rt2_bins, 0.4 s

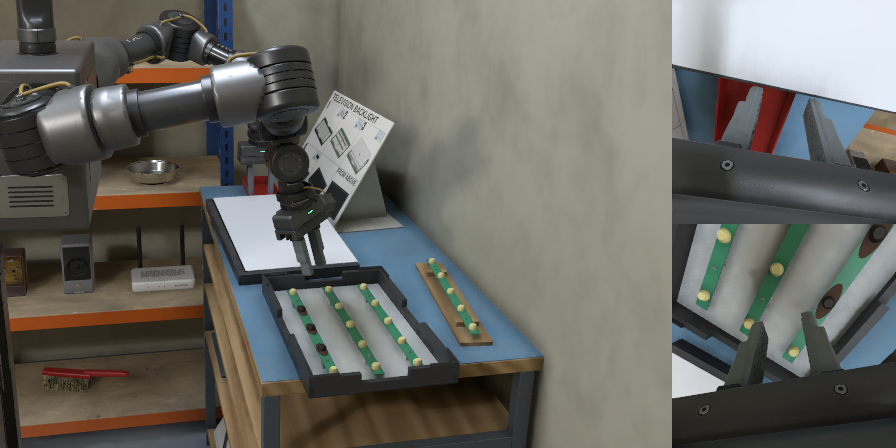R 528 -99 915, 25 -4 -97, -68 -72 -15, 33. L 493 479 888, -1 7 -100, -99 -10 0, 40. Camera 263 -1584 1519, 19 93 -33, 98 -19 3

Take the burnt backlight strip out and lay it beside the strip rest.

0 125 88 128 113 111 179 179 128 128 128 128 128 128 163
